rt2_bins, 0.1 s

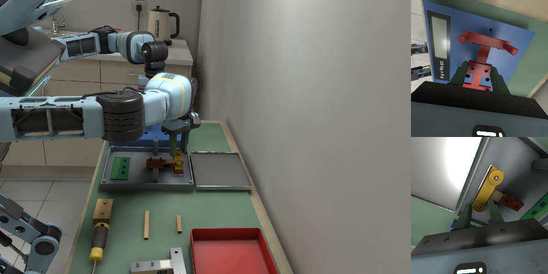R 560 33 871, 0 1 -100, -78 -63 -1, 36. L 482 271 916, 1 0 -100, 100 -1 1, 50. Base. Camera 465 -927 1393, 16 89 -43, 99 -14 9

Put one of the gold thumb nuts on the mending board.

0 127 128 128 128 127 82 171 128 128 128 128 128 128 163 128 128 128
